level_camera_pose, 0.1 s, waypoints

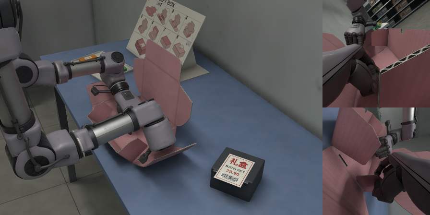R 6 748 984, 41 77 49, -56 -21 80, 0, tips 13 37 107, 21 49 110, 5 46 63, -12 43 56, -28 40 51. L -102 788 1072, 18 94 -30, -49 35 80, 0, tips 21 -44 80, 20 -45 124, 5 -44 75, -11 -40 66, -27 -37 60. Base. Camera 802, 0 54 84, 100 0 0
R502687496541577549444479580000t500500500i500500500m500500500r500500500l500500500 L474697518518594470451535580000t500500500i500500500m500500500r500500500l500500500 B500500500

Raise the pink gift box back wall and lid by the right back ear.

R500690496541576549443480579000t506518492i499482484 L474700518517594471451534580000t500499500i500499500
